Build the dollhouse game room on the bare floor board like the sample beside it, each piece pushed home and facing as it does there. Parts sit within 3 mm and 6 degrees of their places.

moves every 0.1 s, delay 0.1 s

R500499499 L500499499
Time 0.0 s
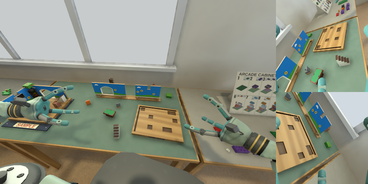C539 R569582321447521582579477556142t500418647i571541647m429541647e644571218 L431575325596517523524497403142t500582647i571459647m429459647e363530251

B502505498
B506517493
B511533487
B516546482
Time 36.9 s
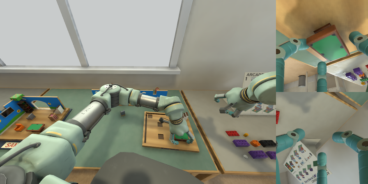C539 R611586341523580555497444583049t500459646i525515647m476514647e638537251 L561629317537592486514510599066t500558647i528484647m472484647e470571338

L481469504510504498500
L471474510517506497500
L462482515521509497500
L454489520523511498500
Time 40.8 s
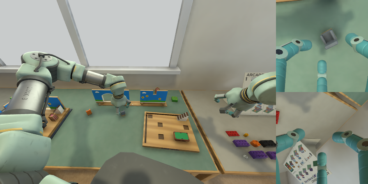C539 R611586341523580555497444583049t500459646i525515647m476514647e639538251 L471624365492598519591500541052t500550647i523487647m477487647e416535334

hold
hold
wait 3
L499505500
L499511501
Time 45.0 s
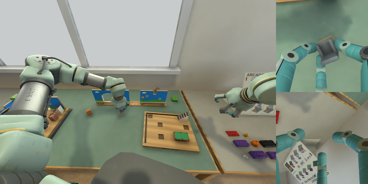C539 R611586341523580555497444583049t500459646i525515647m476514647e639538251 L471628367491598519591500542027t500532647i514490650m487490650e416538334

L528483489500484501500
L542486484499480501500
L553491480499476501500
L559495478499474501500
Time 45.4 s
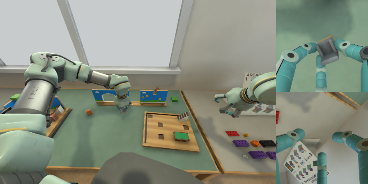C539 R611586341523580555497444583049t500459646i525515647m476514647e639538251 L477624364488598517584501554027t500532647i514490650m487490650e423536336

L561497477499473501500e566504513
L562498476499473501500
L562498476499473501500
L562499476499473501500
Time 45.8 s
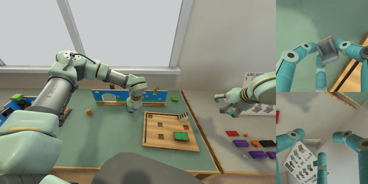C539 R611586341523580555497444583049t500459646i525515647m476514647e638538251 L495623358483598512566503575027t500532647i514490650m487490650e441536341

L562499476499473500500
L562500476499473500500
L561500477499473500500
L558501477499474500500
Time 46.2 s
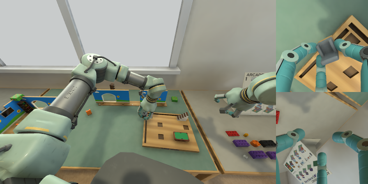C539 R611586341523580555497444583049t500459646i525515647m476514647e638538251 L514623351479598505542504591027t500532647i514490650m487490650e461539341

L552502480499476500500
L545504482499480500500
L534510486499485500500
L523513490500491499500
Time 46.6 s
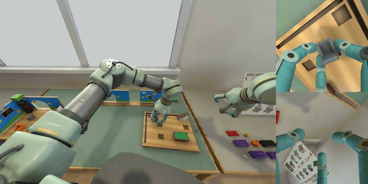C539 R611586341523580555497444583049t500459646i525515647m476514647e638538251 L531624344478598498517505598027t500532647i514490650m487490650e477544338

L513512494
L505507497
hold
L499500499500500500500
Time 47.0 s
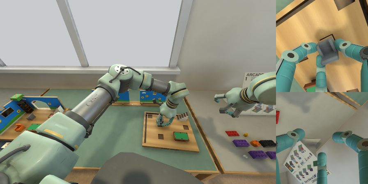C539 R611586341523580555497444583049t500459646i525515647m476514647e638538251 L537628342479598496509506599027t500532647i514490650m487490650e483548337

hold
hold
L499501499
L499503499
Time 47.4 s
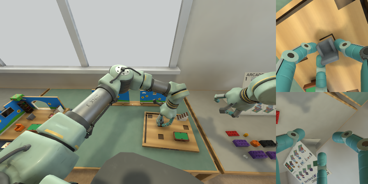C539 R611586341523580555497444583049t500459646i525515647m476514647e638538251 L537628342479598496509506599027t500532647i514490650m487490650e483548336

L499505499501500501500
L499505500
L499504500
L499504499500500500500
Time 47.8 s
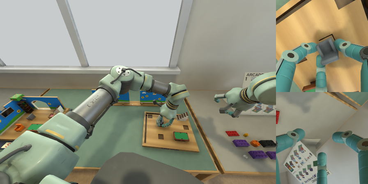C539 R611586341523580555497444583049t500459646i525515647m476514647e638538251 L538630342478597497509505599027t500532647i514490650m487490650e484549336

L498506499
L498507499
L498506499
L499505499
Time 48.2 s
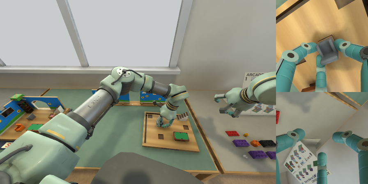C539 R611586341523580555497444583049t500459646i525515647m476514647e638538251 L538631342478597497509505600027t500531647i514490651m488490650e484550336

hold
hold
Lt500507500i503498500m497498500
hold
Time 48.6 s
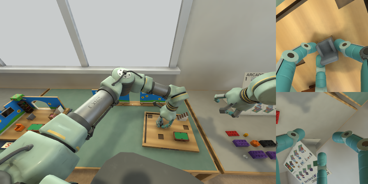C539 R611586341523580555497444583049t500459646i525515647m476514647e638538251 L538633342478597497509505600027t500532647i514490651m488490650e484551336

Lt500507500
Lt500507500i503499500m497499500
Li504499500m496500500
Lt500502500
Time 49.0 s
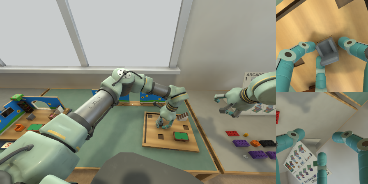C539 R611586341523580555497444583049t500459646i525515647m476514647e638538251 L538633342478597497509505599038t500541647i517488650m485488649e484551336

Li503499500m496499500
Li503498500
Li503498500m497498500
Li503498499m497498499
Li503498499m497498499
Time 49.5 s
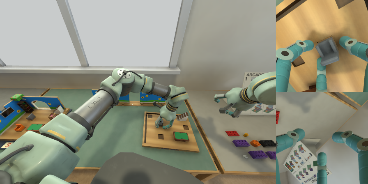C539 R611586341523580555497444583049t500459646i525515647m476514647e638538251 L538633342478597497509505599044t500542647i522487650m481487649e484551336

Li503498499m497499499
Li503499499m497499499
Li503499499m496499499
Lt500500499i503499499
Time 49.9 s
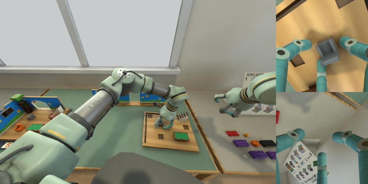C539 R611586341523580555497444583049t500459646i525515647m476514647e638538251 L538633342478597497509505599049t500542647i525485649m478486648e484551336

Lm497499499
L498499499i501500499
Li500501499
Li499501499
hold
